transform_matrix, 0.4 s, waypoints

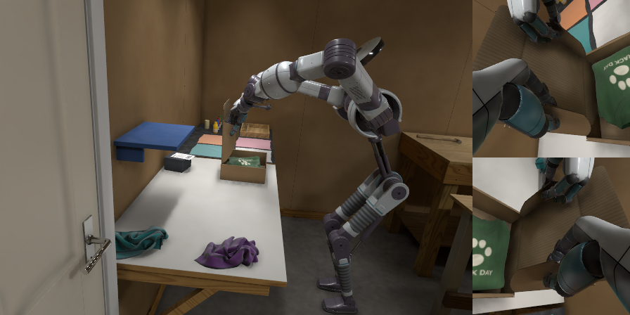R 751 -43 1099, 30 -15 -94, 46 89 0, 0, tips 21 47 153, 29 66 154, 6 66 154. L 755 171 1096, 31 15 -94, -46 89 -1, 0, tips 22 -47 153, 30 -65 154, 6 -67 153. Base. Camera 645 1820 1509, 4 -95 -32, -100 -7 7
right matrix: -0.836 0.461 0.299 0.751 0.434 0.887 -0.154 -0.043 -0.337 0.001 -0.942 1.099; gripper: 0.000; thumb: 0.021 0.047 0.153; index: 0.029 0.066 0.154; middle: 0.006 0.066 0.154
left matrix: -0.833 -0.458 0.310 0.755 -0.434 0.889 0.147 0.171 -0.343 -0.012 -0.939 1.096; gripper: 0.000; thumb: 0.022 -0.047 0.153; index: 0.030 -0.065 0.154; middle: 0.006 -0.067 0.153
base: 0.000 0.000 0.000

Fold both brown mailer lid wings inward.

right matrix: -0.811 0.509 0.289 0.751 0.477 0.861 -0.178 -0.040 -0.339 -0.007 -0.941 1.099; thumb: 0.021 0.059 0.148; index: 0.029 0.061 0.152; middle: 0.006 0.064 0.152
left matrix: -0.813 -0.498 0.303 0.755 -0.472 0.867 0.160 0.167 -0.343 -0.013 -0.939 1.098; thumb: 0.023 -0.061 0.148; index: 0.030 -0.058 0.151
